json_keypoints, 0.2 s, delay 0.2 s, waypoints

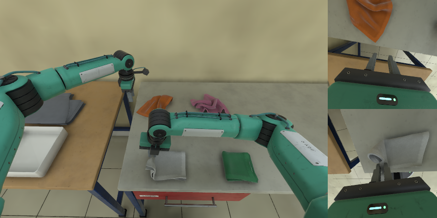R 426 48 914, 0 16 -99, 0 -99 -16, 10. L 724 172 969, 0 -1 -100, -100 1 0, 34. Base. Head 0 46. Camera 137 0 1484, 69 0 -72, 0 -100 0
{"right": {"points": [426.3, 28.4, 1032.4, 426.1, 63.0, 916.5, 426.2, 33.4, 911.6]}, "left": {"points": [724.0, 172.5, 1089.2, 696.8, 171.8, 969.2, 751.0, 171.4, 969.2]}, "base": [0.0, 0.0, 0.000], "head": [-0.002, 0.799]}

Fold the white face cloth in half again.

{"right": {"points": [426.4, -17.5, 1028.6, 426.1, 30.2, 917.8, 426.2, 6.2, 910.3]}, "left": {"points": [722.2, 172.9, 1089.1, 696.7, 172.4, 968.7, 750.9, 172.0, 969.4]}}
